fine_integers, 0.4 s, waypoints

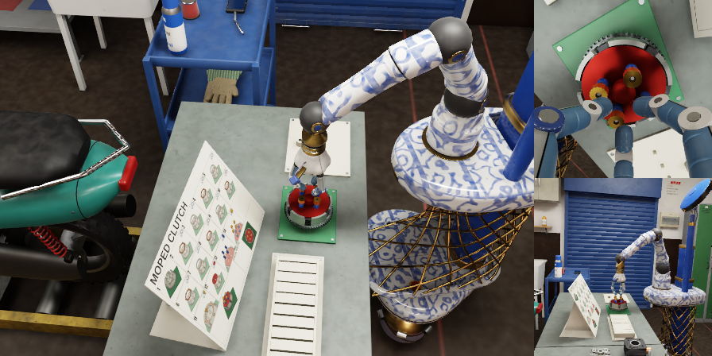R 496 110 130, -1 -1 -100, 32 -95 0, 24, tips 0 -20 146, 17 9 146, -17 11 146. Base. Camera 735 972 1212, -9 -64 -76, -99 15 -1
49614,10977,12981,30969,5043,-175,2393,0,-2024,14640,1749,938,14612,-1660,1080,14605,0,0,0

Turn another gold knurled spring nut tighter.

50250,9866,12781,26038,17536,-85,2637,0,-2086,14644,1794,978,14631,-1824,1048,14616,31,-1,-1
